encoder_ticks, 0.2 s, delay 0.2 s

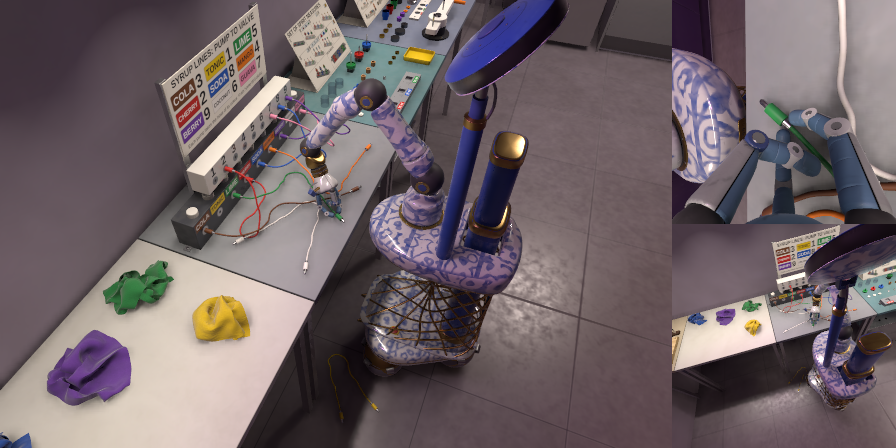R joints 1 32 4 115 18 64 22, 351 91 868, -49 29 -82, 70 -43 -57, 25, tips 0 29 102, 14 7 146, -14 7 146. Torso joints 497. Base. Camera -143 1226 2169, 27 -62 -74, -92 -39 -1
2060,2411,2096,3357,2255,2781,2296,25,0,29,102,14,7,146,-14,7,146,497,0,0,2048

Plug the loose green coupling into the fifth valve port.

2060,2412,2096,3358,2255,2779,2296,3,0,29,102,0,2,140,-1,2,141,497,0,0,2048
